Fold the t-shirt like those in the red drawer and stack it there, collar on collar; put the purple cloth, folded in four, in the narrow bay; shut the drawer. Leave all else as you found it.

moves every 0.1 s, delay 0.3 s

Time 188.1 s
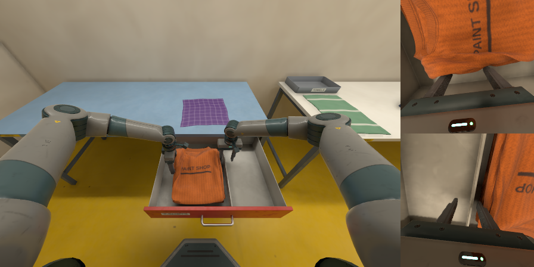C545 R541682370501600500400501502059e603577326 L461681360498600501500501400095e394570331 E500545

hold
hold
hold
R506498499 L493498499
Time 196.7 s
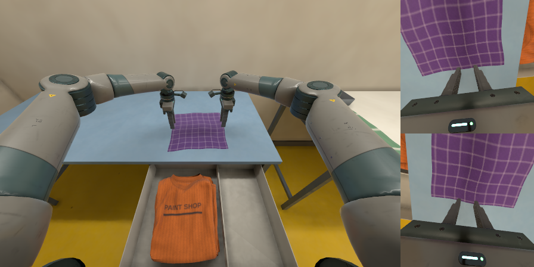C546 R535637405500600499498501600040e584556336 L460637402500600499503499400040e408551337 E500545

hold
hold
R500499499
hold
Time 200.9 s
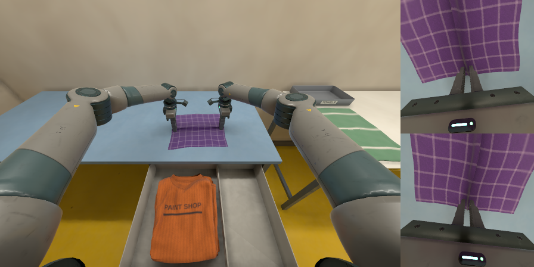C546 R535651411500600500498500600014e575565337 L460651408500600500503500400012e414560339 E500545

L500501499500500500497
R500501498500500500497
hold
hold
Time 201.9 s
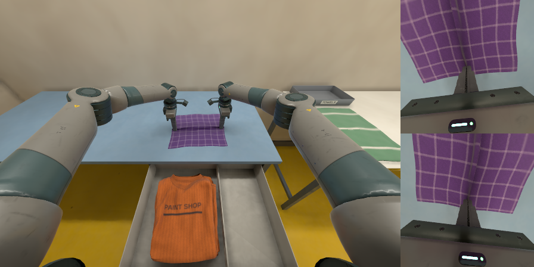C546 R535651411500600500498500600002e575565337 L460651408500600500503500400002e415560339 E500545

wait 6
R500501498500500500490
hold
hold
hold
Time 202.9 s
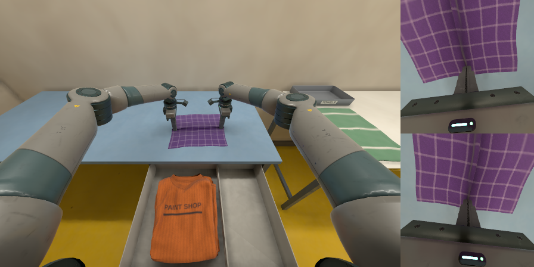C546 R535651411500600500497500600002e576565337 L460651408500600500503500400002e415560339 E500545

hold
R500496498 L499496499
R500490498 L499490499
R500481498 L499481499
R500473498e498493502 L500473499e501485501
R501468498e497482503 L500468498
R500466498500499500500e497482502 L500466498
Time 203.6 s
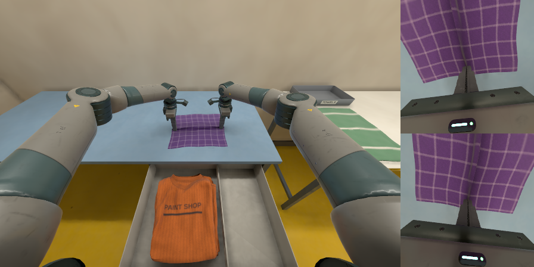C546 R535651410500600500497500600002e576565337 L460651407500600500503500400002e414560338 E500545

R501467498e498481502 L500467498500499500500
R500467498e498483501 L500467499
R500467498 L500467499
R500466498 L500466499
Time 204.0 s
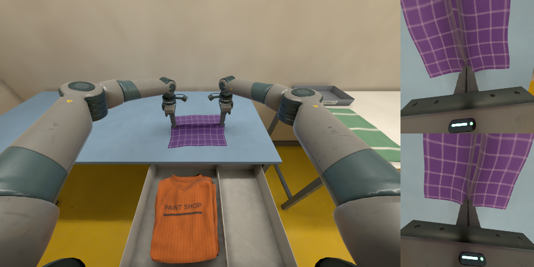C546 R535643410500600500497500600002e578560337 L460643407500600500503500400002e413555338 E500545

R500467498 L500466499
R500466498 L500467498
R500466498 L500467499
R501467498 L500467499
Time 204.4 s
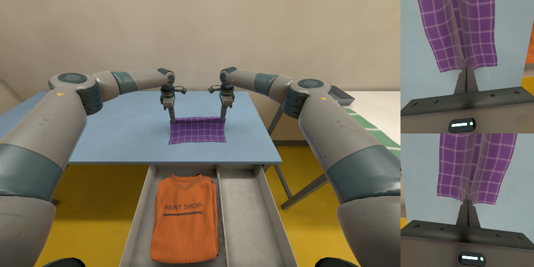C546 R535632410500600500497500600002e579554337 L460632407500600500504500400002e412549338 E500545

R501467497500501500500 L500467499499501500500e508484500
R501468496 L500467499
R501469496 L500469498
R500471496 L500471498500501500500
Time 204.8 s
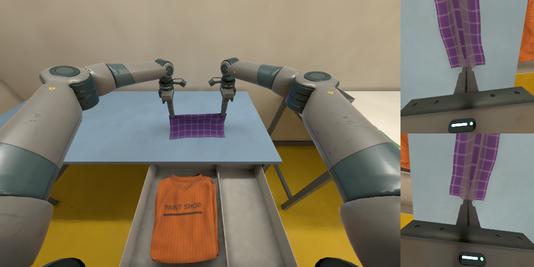C546 R535622410500600500497500600002e579548336 L460623407500600500504500400002e411544337 E500545

R500476497 L500476498
R500481497 L500482499
L500489499
hold
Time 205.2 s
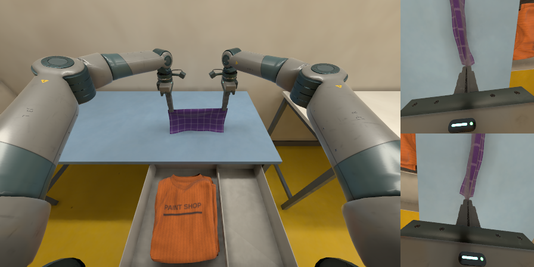C546 R535613410500600500497500600002e580543336 L460613408500600500503500400002e412538337 E500545

R500497498500501500500
R500498499
hold
hold
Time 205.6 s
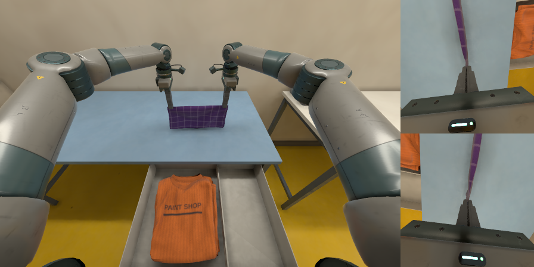C546 R535609409500600500497500600002e580541336 L460609408500600500502500400002e412536337 E500545

hold
hold
hold
hold
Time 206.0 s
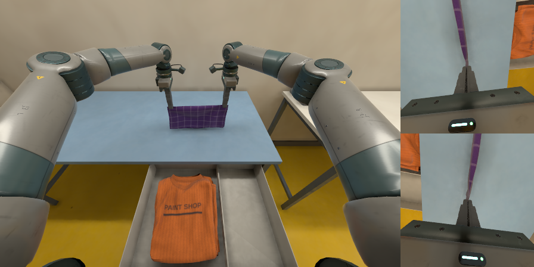C546 R535608409500600500498500600002e580541336 L460609408500600500502500400002e412536336 E500545

hold
hold
hold
R501504495501500500500 L500503496501500500500
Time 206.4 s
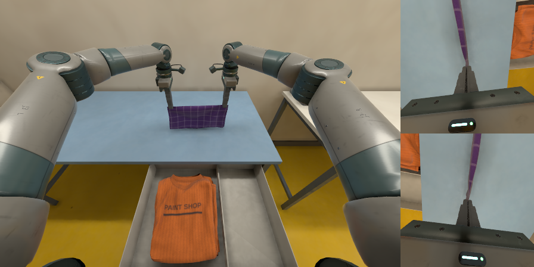C546 R535608409500600500498500600002e580541336 L460609408500600500502500400002e412536336 E500545

R501509491502500500500 L500508494503501500500
R501516486504501500500 L500515489505501500500
R500520481506501500500 L500520485506502501500
R500522477507501500500 L500522481507501501500
R500522474508501500500 L500522478508501500500e475503492
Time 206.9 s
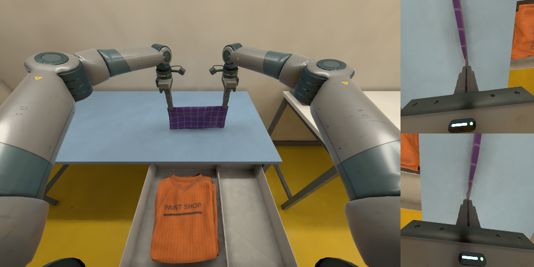C546 R535610408500600501498499600002e581541335 L460610407500600501502501400002e411537336 E500545

R501521472508501501500 L501520475509501500500
R501520471508501501500 L501519474509501499500
R501519471508501501500 L501519473508501500500
R500519472508501501500 L501520472508501500500
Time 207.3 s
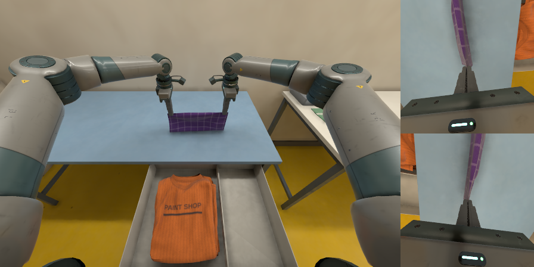C546 R535617402501600509499491600002e591543333 L460617402499600509501509400002e403538334 E500545

R500520472508501501500 L501520473508501500500
R500520472508500501500 L500520473508501499500
R500520472508500500500 L500520474508500499500
R500520472508500500500e514507493 L500521473508500500500e486507494
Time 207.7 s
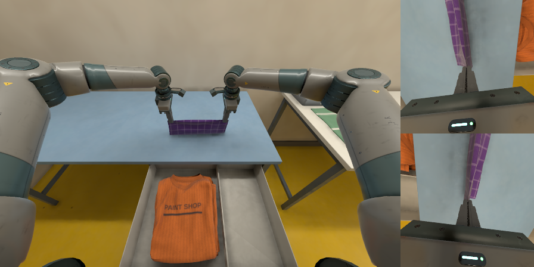C546 R535624394500598518501482598002e601545330 L460624394499598518500518402002e395538331 E500545

R500521472508501500500 L501521474508500500500e489507495
R500521473508501500500 L501521474507501500500
R500521473508500500500 L501520474507501500500
R500521473508500500500 L500520473507501500500
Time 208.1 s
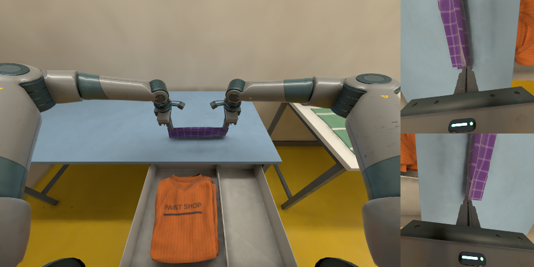C546 R535630386500596527501473596002e607547327 L460630386500596527500527404002e389540329 E500545

R500520473508500500500 L500520473508500500500
R501520472508500500500 L500520473508500500500
R501519472508500500500 L501520473509500500500
R501519472509500500500 L501519472509500500500
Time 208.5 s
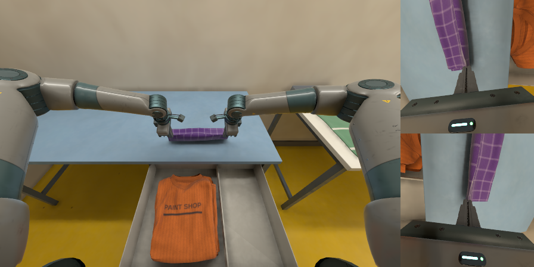C546 R535637378501594535501465594002e611550325 L460637379500594535499535406002e385542327 E500545

R500517473508500500500 L501517473508500500500
R500515475508500501500 L501514475508500500500
R500512480506500500500 L501512480506500500500
R500509484505500500500e501512499 L501509485505500500500
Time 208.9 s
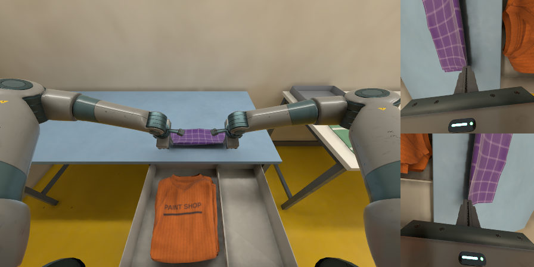C546 R535643369501590543501457590002e613555324 L460643371500590543499543410002e383548326 E500545

Re500507500 L500505491
L500502494
hold
L500500498
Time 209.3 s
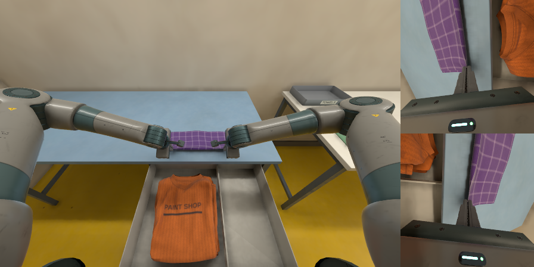C545 R535647364501587549501451587002e614561323 L460647365500587549499549413002e382554326 E500545

Le501498501
hold
hold
hold
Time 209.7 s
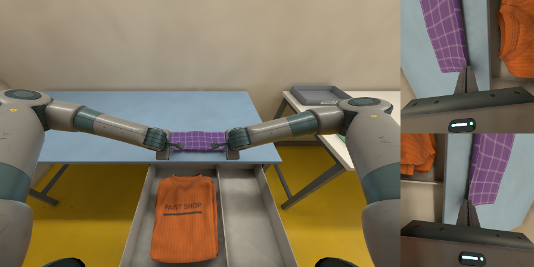C546 R535647363501587550501450587002e614561323 L460647364501587550499550413002e382555326 E500545

R500500499501500501524 L500499499500500500524
hold
hold
R500499499500500500500
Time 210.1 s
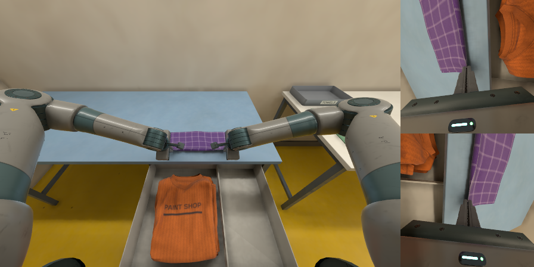C546 R535647363501587550501450587002e614561323 L460648364501587550499550413002e382554326 E500545

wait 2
R500498498 L500498498
R501494493 L500494493
R501489487500501500500 L501488487
R501481483498503501500e501487500 L501481483499498499500
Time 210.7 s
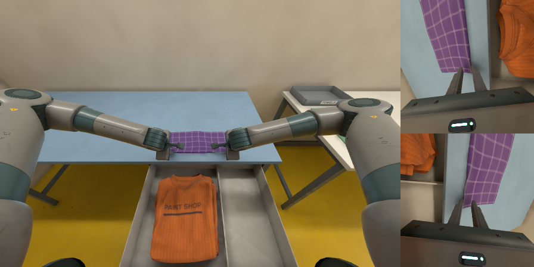C546 R535648363500587550501450587026e614562323 L460648364501587550499550413026e382554326 E500545

R500474482496505502500 L500474482496495498500
R500471487492509503500 L499472486492490496500
R500472492489512505500 L499472491489487495500
R500475499487515506500 L500474495487484494500
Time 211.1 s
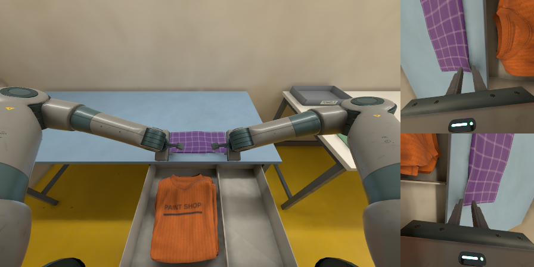C546 R535644360501587549503451587026e615560322 L460644361501587549500549413026e381553326 E500545

R500477504486515506500 L500476497486484494500e500479498
R499479509486515506500 L501479498487484494500
R499481512487514506500 L501481499488485494500
R499485513490511505500 L501486499490488495500
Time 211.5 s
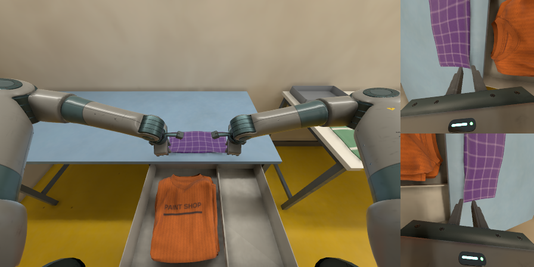C545 R535636358502592540516461590026e616554322 L459636358499592539514539409026e380547325 E500545

R499489512493508504500 L501489500492491496500
R499493508496505502500
L500496500498497499500
R500498501
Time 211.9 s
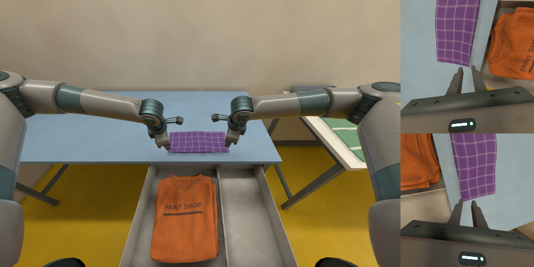C546 R535630361501596527531474591026e615550322 L460630358499596527530526408026e380542324 E500545

hold
L500499499
hold
hold
